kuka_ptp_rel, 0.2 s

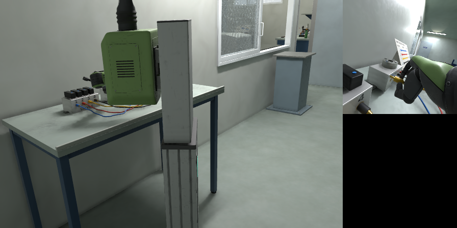R joints -14 69 108 -107 128, 355 -625 958, 19 -56 -80, -37 -80 47, 3, tips 17 33 107, 18 58 107, 6 45 63, -10 43 56. Torso joints 692. Base. Camera -193 937 1343, 11 -94 -32, -99 -10 -4

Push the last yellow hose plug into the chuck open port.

PTP_REL {A1 0.39, A2 -0.65, A3 -1.41, A4 -0.91, A5 -0.71}
GRIP(0.3)
